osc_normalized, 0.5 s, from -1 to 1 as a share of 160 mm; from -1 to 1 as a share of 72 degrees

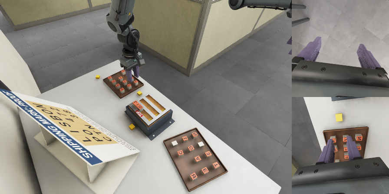R -86 -466 92, 0 0 -100, -26 -97 0, 34. L 532 -58 217, 0 0 -100, 0 100 0, 94. Camera 257 -915 561, -34 57 -74, 87 50 -2

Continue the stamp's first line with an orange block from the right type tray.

[-0.238, 0.265, -0.239, 0.000, 0.000, 0.015, 0.28, 0.000, 0.000, 0.000, 0.000, 0.000, 0.000, -1.00]
